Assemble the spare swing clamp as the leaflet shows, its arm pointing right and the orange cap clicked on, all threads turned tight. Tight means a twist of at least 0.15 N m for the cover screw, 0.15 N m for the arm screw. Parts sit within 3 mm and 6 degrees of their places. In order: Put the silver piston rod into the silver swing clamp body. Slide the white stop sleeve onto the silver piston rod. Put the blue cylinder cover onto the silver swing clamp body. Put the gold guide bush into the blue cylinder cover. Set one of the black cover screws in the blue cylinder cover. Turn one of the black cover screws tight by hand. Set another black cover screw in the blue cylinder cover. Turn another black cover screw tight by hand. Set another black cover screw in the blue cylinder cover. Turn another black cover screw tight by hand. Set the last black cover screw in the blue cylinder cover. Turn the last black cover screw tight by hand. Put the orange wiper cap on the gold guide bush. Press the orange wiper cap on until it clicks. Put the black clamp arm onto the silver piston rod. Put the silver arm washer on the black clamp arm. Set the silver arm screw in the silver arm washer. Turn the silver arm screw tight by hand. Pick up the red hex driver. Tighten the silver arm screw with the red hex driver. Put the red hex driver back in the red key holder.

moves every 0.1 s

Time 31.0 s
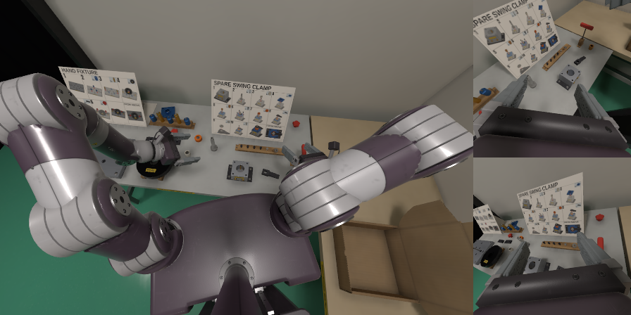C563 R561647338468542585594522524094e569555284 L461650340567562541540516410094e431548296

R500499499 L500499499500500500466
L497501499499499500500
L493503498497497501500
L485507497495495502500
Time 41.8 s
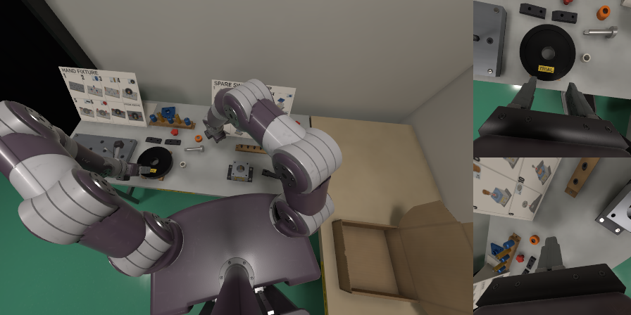C563 R480679373493595532552530420000e510571318 L398681332507593537598500483060e409561295

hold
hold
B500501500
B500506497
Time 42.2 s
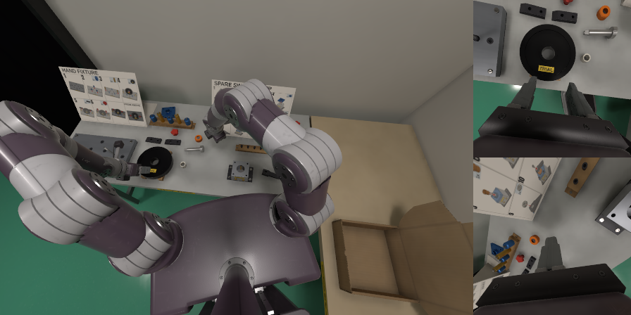C563 R480679373493595532552530420000e510571318 L398681332506593537598500483060e409561295

B501514493
B501523489
B501532485
B502541481
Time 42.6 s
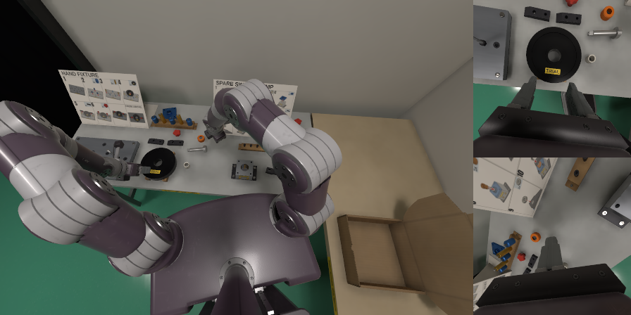C563 R479679373493595531552531420000e510571319 L397681332506593537599500483060e410561295

B502548478
B503554475
B503559472
B504563470
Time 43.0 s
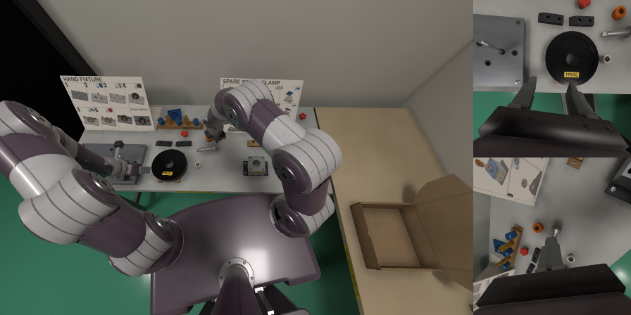C563 R479679373493595532552531420000e512571319 L397681332506593537598500483060e411561295

B504566469
B504566469
B503568469
B503566470
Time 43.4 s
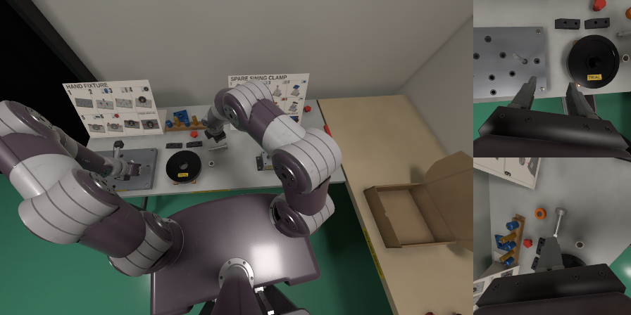C563 R480679373493595531552530420000e513571319 L398681332507593537598500483060e412561295

B504563470
B504559472
B503554475
B502548478
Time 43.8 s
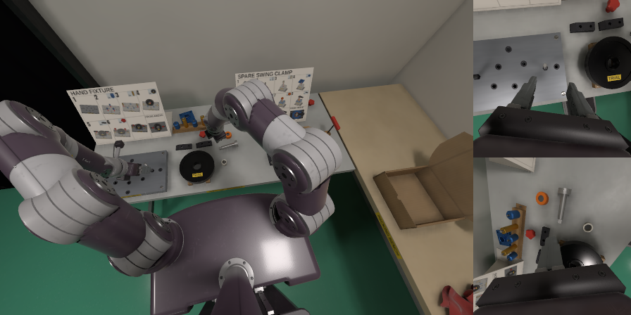C563 R480679373493595531552530420000e513571319 L398681332507593537598500483060e413561295

R503499499 B502541481
B501533484
B501523489
B500514493
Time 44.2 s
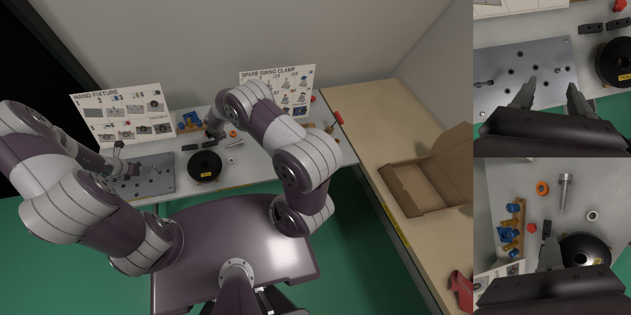C563 R481679373493595532552530420000e512571319 L399681332507593537598500483060e411561295

hold
hold
hold
hold
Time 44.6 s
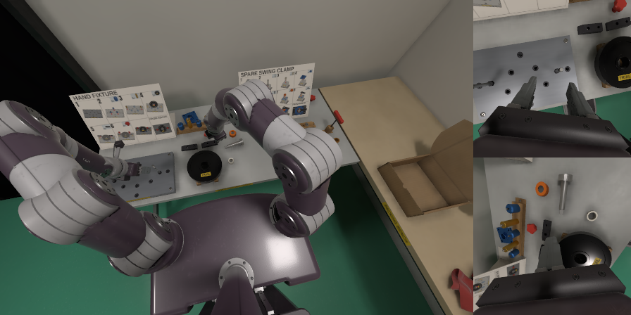C563 R480679373493595531552531420000e509571318 L398681332506593537598500483060e409561295

hold
hold
hold
hold
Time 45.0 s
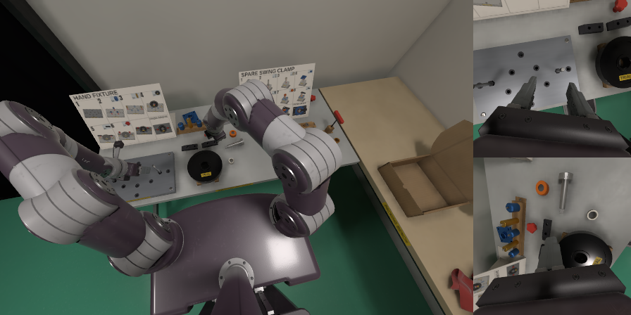C563 R480679373493595532552530420000e510571318 L398681332507593537598500483060e410561295

R502499499500501500540
R503501500499506501500
R504503501499513502500
R506504502498521503500
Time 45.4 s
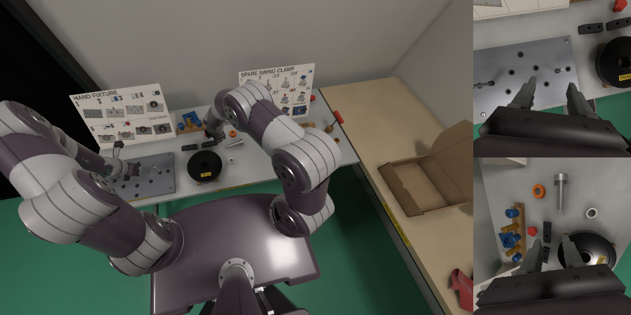C563 R480680373495595531544530415040e510572319 L398681332506593537598500483060e409561295

R509506503498527504500
R511508504498534505500
R512509504499538505500
R511508505500540505500
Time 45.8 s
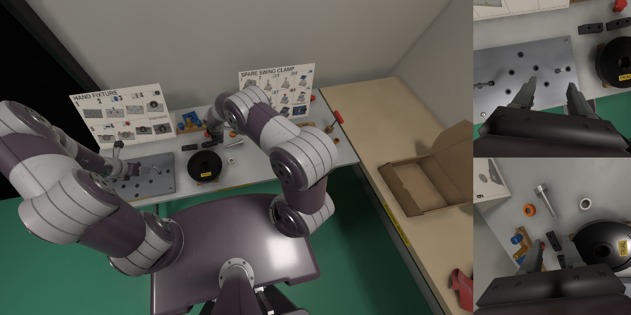C563 R485684375504596529491529405040e509576320 L398681332506593537598500483060e409561295

R511509505500540505500
R511509505501541505500
R512509504502541505500
R512509505504540504500
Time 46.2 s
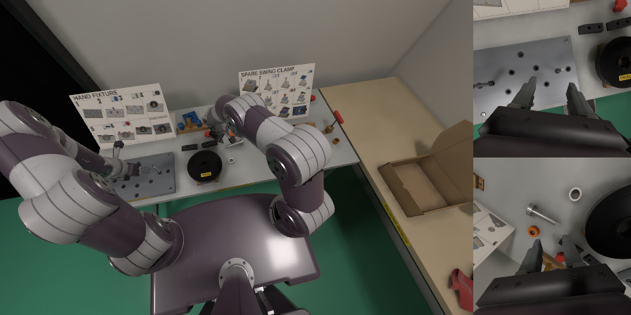C563 R489688378513596525438528427040e509582322 L398681332506593537598500483060e409561295

R512509505505540504500
R512509504506541504500
R512508505507541503500
R511508505507540503500
